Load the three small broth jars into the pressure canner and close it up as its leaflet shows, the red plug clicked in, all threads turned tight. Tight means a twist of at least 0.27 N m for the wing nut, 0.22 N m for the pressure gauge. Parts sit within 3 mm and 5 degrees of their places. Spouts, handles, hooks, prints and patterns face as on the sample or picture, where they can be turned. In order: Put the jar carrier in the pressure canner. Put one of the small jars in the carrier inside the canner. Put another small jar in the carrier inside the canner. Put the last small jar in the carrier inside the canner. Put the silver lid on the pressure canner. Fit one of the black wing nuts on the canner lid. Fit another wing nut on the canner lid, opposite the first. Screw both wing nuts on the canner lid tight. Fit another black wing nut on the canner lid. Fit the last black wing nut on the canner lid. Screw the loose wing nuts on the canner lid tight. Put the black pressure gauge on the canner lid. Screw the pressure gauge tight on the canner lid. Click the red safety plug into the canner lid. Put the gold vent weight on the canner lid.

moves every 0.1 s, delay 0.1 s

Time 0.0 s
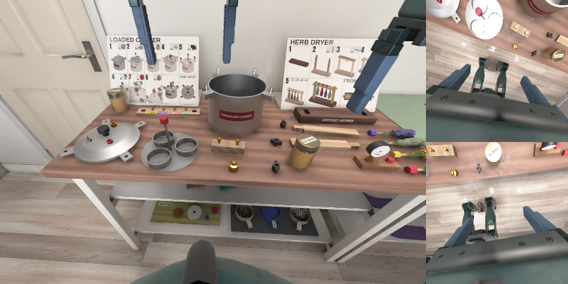C541 R564533303500600499600500507110e614488247 L489522324500600501600500508110e433482277

hold
R500498500 L500498500
R500494500e500494500 L500494500e500494500
R500487500e500486500 L500487500e500486500
R500481500e500480500 L500481500e500480500
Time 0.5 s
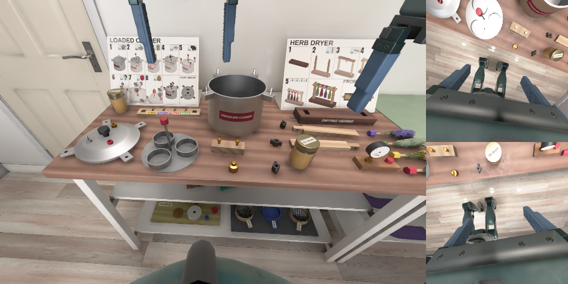C541 R564532303500600499600500507110e614489247 L489522324500600501600500508110e433483277

R500476500e499478500 L500476500e501478500
R500473500e499477500 L500473500e502478500
R500475500e499477500 L500475500e501478500
R500479500e500479500 L500479500e500479500
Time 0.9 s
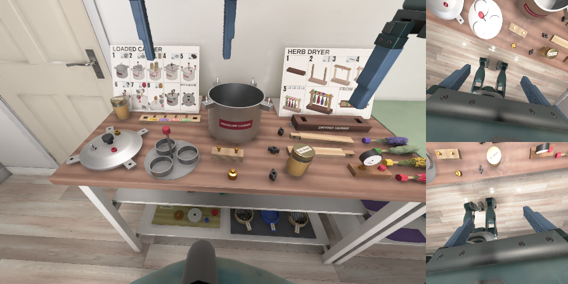C541 R564531303500600500600500507110e613489247 L489520324500600501600500508110e433483277

R500480500e500479500 L500480500e500479500
R500479500e500479500 L500479500e500479500
R500479500e500479500 L500479500e500479500
R500478500e500478500 L500478500e500479500
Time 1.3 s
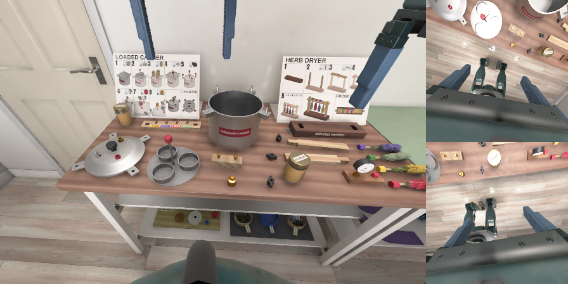C541 R564531303500600500600500507110e613489247 L489521324500600501600500508110e433483277

R500479500e500479500 L500479500e500479500
R500480500e500479500 L500480500e500479500
R500480500e500479500 L500480500e500479500
R500480500e501479500 L500480500e500479500
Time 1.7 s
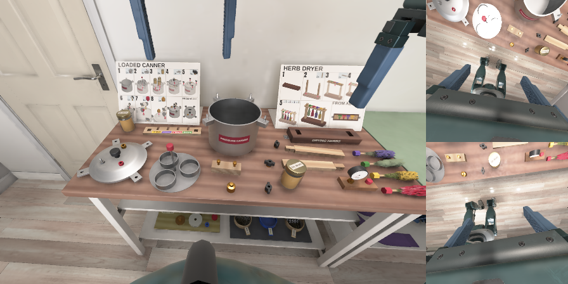C541 R564531303500600499600500507110e613489247 L489521324500600501600500508110e433483277

R500480500e500479500 L500480500e500479500
R500481500e501480500 L500480500e499479500
R500484500e502481501 L500484500e498480501
R500489500e502486501 L500490500e498485501
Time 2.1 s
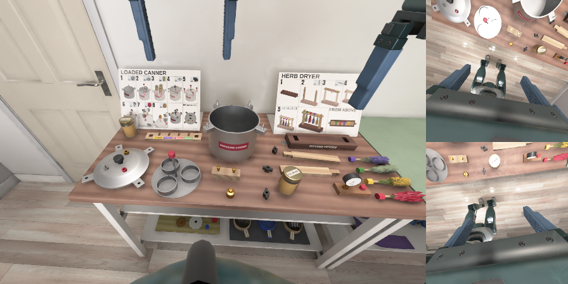C541 R565531303500600499600500507110e613489247 L489521324500600501600500508110e433483277

R500496500
hold
hold
hold
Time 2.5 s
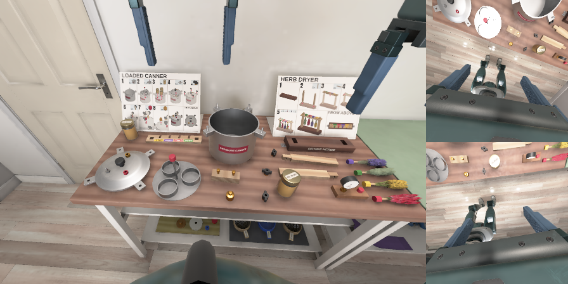C541 R565533303500600499600500507110e614488247 L489523324500600501600500508110e432482277

hold
hold
R502499500500501500500
R505499500501503501500
R509499499501506501500
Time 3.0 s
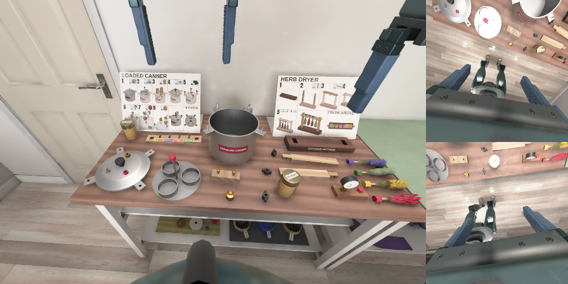C541 R565532303500600500600500506110e614488247 L489522324500600501600500508110e433482277

R512499498501508502500e506504489
R514499497501509502500e507505487
R516499497502511503500e509509485
R519500496502513503500e510512485
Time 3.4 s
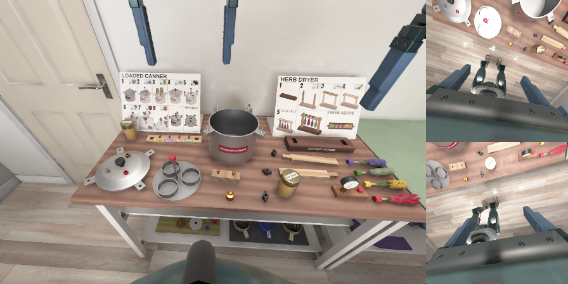C541 R570532302497600502600503494110e617491243 L489523324500600501600500508110e433482277

R521501496501514504500e512515483
R522503495501515505500e513517483
R522505494501516506500e514520483
R521506494501517507500e514522484
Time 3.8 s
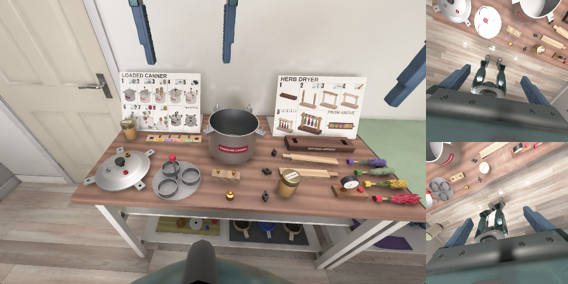C541 R579533300491599505596510474110e622497237 L489522324500600501600500508110e433482277

R520508494500517508500e514525486
R518511495499516508500e513527488
R515513496498516509500e513529491
R512515497497515509500e513531494
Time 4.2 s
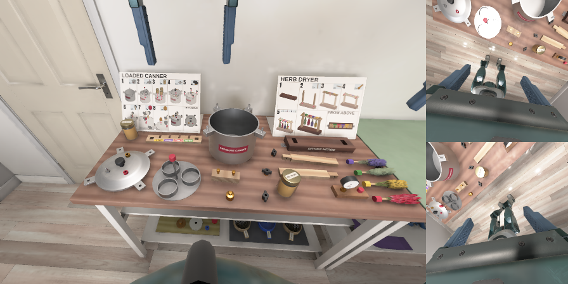C541 R587537298481598508585520452110e628507231 L489522324500600501600500508110e432482277

R508516498497514509500e512532498
R504518500496513509500e510532502
R500518502495511509500e509532507
R495517504495509508500e508532512
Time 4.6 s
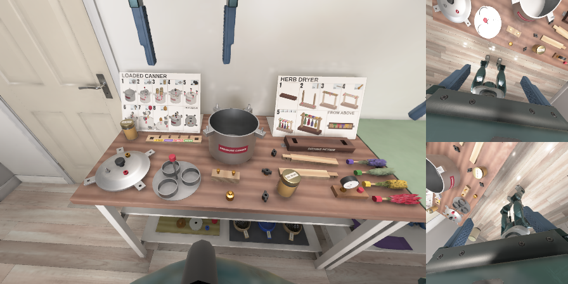C541 R590544298469595508570528434110e633521230 L489522324500600501600500508110e432482277

R491517506494508506500e506528518
R488515506494507505500e504524520
R485514508494506504500e503522524
R482511509494505502500e501518526
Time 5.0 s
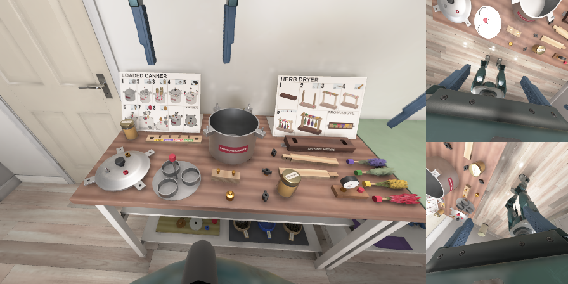C541 R586550300461592504559528424110e635533236 L489522324500600501600500508110e433482277

R481510509494504500500
R480508508494503499500e498511529 L500500500
R480506508495502497500e496505529 Le499499500
R480504507496502495500e495499528 Le500501500
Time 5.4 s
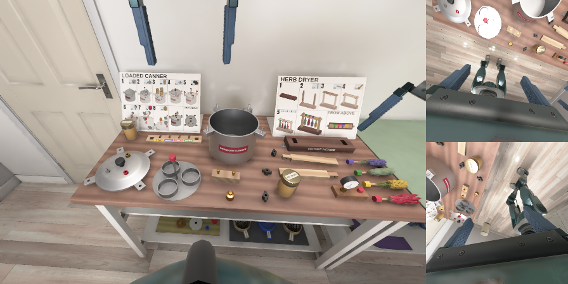C541 R578555303461592498555521419110e635540248 L489523323500600501600500508110e433483277

R480501508497503493500e493495529
R481500507497503492500e492491527
R484500506498503492500e492488523
R487499505499504491500e492485520
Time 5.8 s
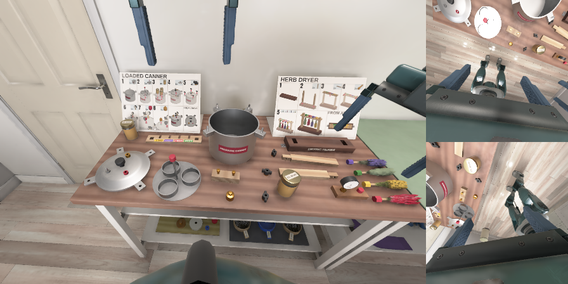C541 R570556306471596495553512416110e632538259 L489523323500600501600500508110e433482277

R490498504499504491500e492486518
R492498503500504491500e492485515
R493498503501504491500e492483512
R495497503501504491500e493485511
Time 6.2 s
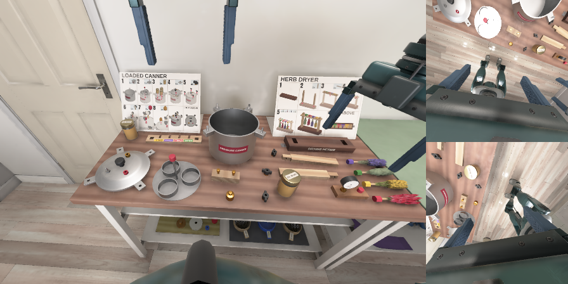C541 R566555308484599496549505413110e629532267 L489522324500600501600500508110e433482277

R496497503501503492500e494487509
R497497502501503493500e495487506
R498497502502503494500
R499498501502503495500e496490503
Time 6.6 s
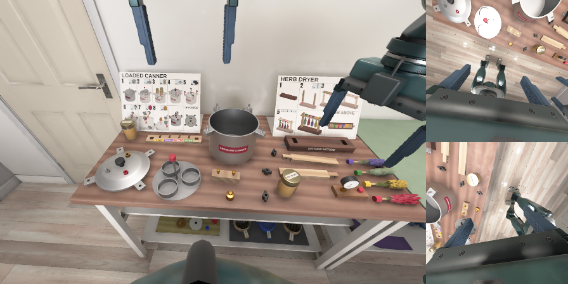C541 R564553309495600498545501411110e626525271 L489522324500600501600500508110e433482277

R500499501501502496500
R500499501
R500499501500501499500
hold
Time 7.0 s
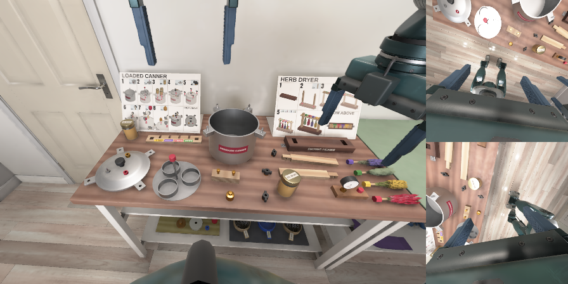C541 R564553309500600500543500410110e625523272 L489523324500600501600500508110e433482277

hold
hold
B505499504
B516498514
R500501501 B531497526
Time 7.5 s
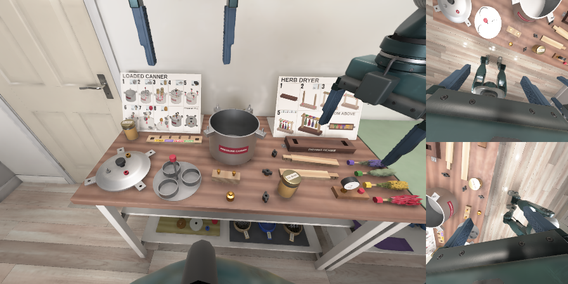C541 R564553310500600500543500410110e624523272 L489522324500600501600500508110e433482278

B544497537
B554497545
B560496550
B563496553
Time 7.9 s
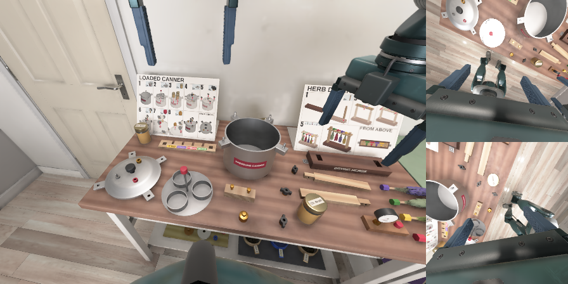C541 R564553309500600500543500410110e625523267 L489523324500600501600500508110e433482275

B564496554
B560496551
B554496546
B543497538
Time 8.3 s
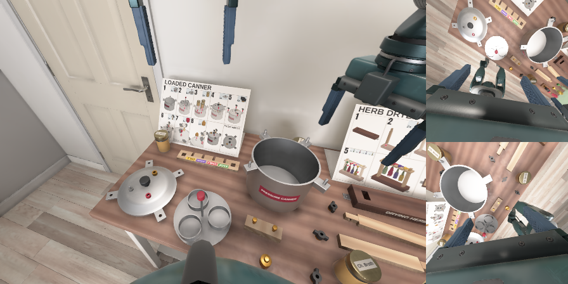C541 R564553309500600500543500410110e625522267 L489523323500600501600500508110e433482275

B533498528
B519499517
hold
hold
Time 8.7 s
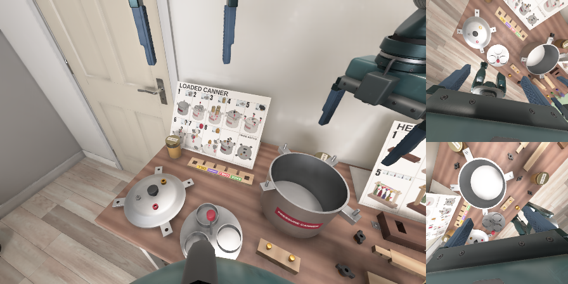C541 R564553309500600499543499410110e625522271 L489523323500600500600500508110e433482276

hold
hold
hold
hold
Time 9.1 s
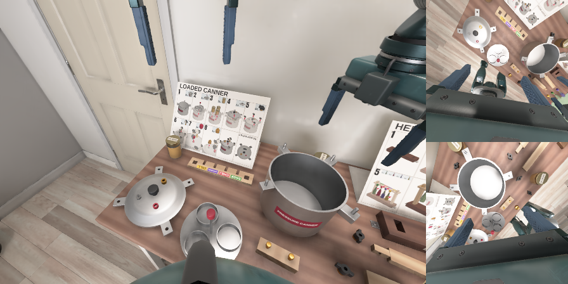C541 R564553309500600500543500410110e624522272 L489523323500600501600500508110e433482277

hold
R504505504500497500472 L501508496500501500460
R508512511500494500500 L503518494500502500460
R515521521500490500500 L505532489500503500460
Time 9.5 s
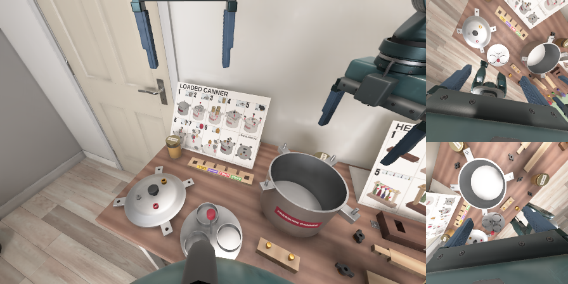C541 R565554311500600500545500411105e625523272 L490525323500600501600500507102e432482278

R521528528500486500500 L507543484500503500460e490505503
R524534532500483500500 L508551480500504500460e492505504
R526537535500482500500 L508556478500505500464e495507506
R527538537501481500500 L508559479499505500500e499509510
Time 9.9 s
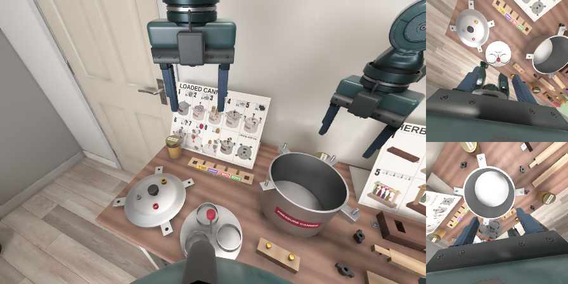C541 R573567322500600499563500422082e626528272 L493544316500600501600500501066e428484279

R527537537501481499500 L508559480499505500500e504511512
R528537536501481499500 L508559482500504500500e508512514
R527538536501481500500 L507559484500504500500e511514515
R527537537501481500500 L505560487e515516517
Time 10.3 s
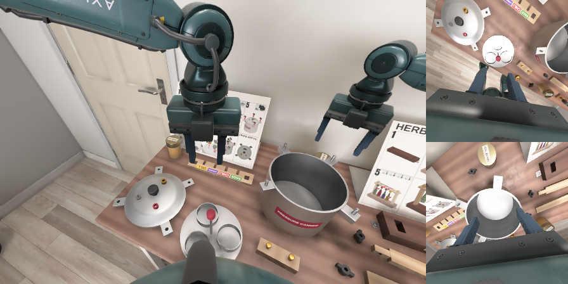C541 R585582337500600500581500442082e625533274 L496569308500600501600500495043e430489284

R526537537500482500500 L504560490500502500500e517518517
R526537537501482500500 L503558494500502499500e519519517
R526537536501481500500 L502553495
R525535535501482500500 L501540497
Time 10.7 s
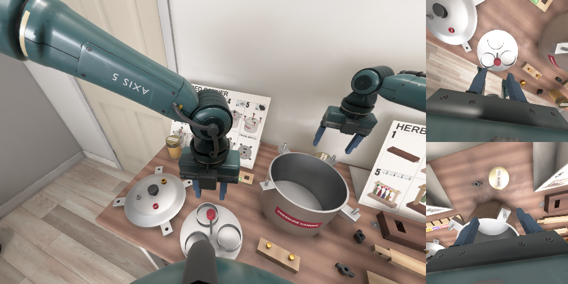C541 R596598353499600500594500465082e621537281 L498594304500600500600500491043e437496291

R522532532501484500500 L500526499
R517524524501487499500 L500512500
R510515516501491499500 L500504500
R504507509
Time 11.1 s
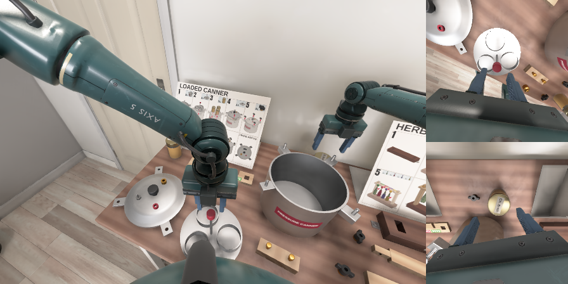C541 R604610364500600499599500486082e614543290 L498603303500600500600500491043e441501295

hold
R500500501
hold
R500500500
R500504499 L500504501
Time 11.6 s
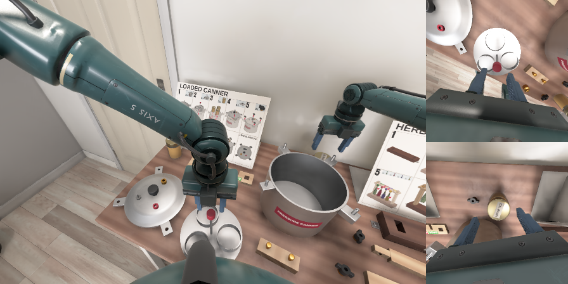C541 R605611366500600500599500488082e612544292 L498603303500600500600500491043e441501295

R501510498 L500509501
R502517498 L501516501
R502521498 L501520501
R501523498 L500521500
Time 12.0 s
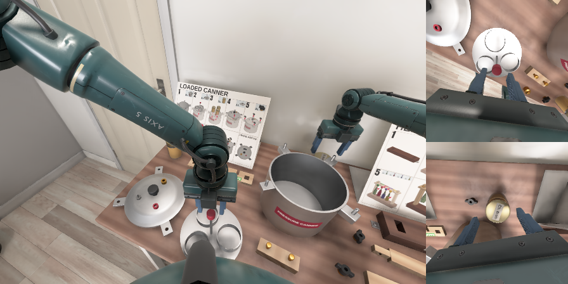C541 R605616365500600500599500488082e612545292 L498608304500600500600500491043e442504296

R501520499500500500460e497505502 L500519500500501500460e511508504
R500515500500500500460 L500514500500501500460e509505502
R500509500500500500460 L500509500500500500461e506503501
R500505500500500500460 L500504500e502503501
